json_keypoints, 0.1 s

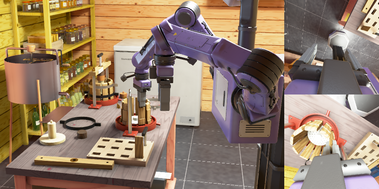R 422 -395 137, 0 0 -100, -41 91 0, 10. L 360 221 341, 0 0 -100, 0 -100 0, 94. Base. Camera 446 1389 712, -1 -96 -28, -100 1 0
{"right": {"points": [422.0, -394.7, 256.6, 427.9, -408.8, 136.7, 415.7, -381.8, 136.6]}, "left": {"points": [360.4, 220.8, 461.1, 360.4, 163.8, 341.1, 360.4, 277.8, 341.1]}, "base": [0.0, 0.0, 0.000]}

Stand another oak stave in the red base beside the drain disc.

{"right": {"points": [421.5, -395.7, 254.6, 425.9, -405.1, 134.6, 417.6, -386.9, 134.5]}, "left": {"points": [360.2, 220.9, 461.2, 360.2, 163.8, 341.2, 360.2, 277.8, 341.2]}}
